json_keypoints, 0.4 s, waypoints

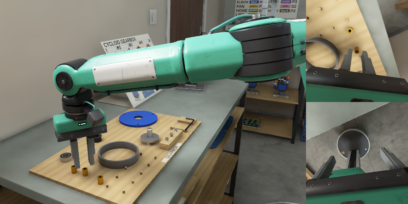R 347 -137 377, 0 1 -100, 0 -100 -1, 110. L 461 786 51, 0 0 -100, 43 90 0, 23. Base. Camera -23 1126 403, 59 -74 -33, -78 -62 0
{"right": {"points": [347.1, -138.5, 497.4, 346.9, -72.3, 378.1, 346.8, -202.3, 376.8]}, "left": {"points": [461.4, 786.0, 171.1, 470.2, 805.6, 51.1, 451.6, 766.6, 51.1]}, "base": [0.0, 0.0, 0.000]}

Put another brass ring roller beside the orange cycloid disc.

{"right": {"points": [346.8, -138.5, 497.5, 346.6, -72.3, 378.1, 346.5, -202.3, 376.8]}, "left": {"points": [463.5, 784.5, 152.7, 472.3, 804.1, 32.6, 453.7, 765.1, 32.7]}}
